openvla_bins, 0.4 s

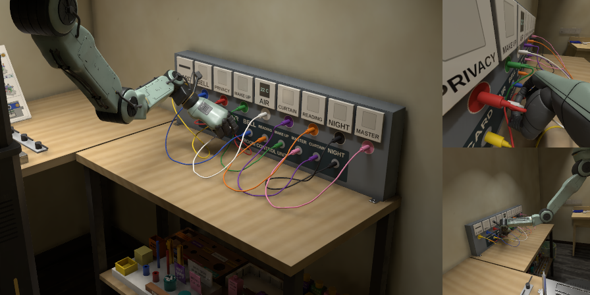R 25 -50 2062, 41 60 69, 70 28 -66, 0, tips 23 42 129, 25 68 131, 8 54 76, -14 51 67. Camera 1620, 0 -92 -39

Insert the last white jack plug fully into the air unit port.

127 128 128 128 128 128 0 128 129 128 128 128 128 128 128 128 128 128 128
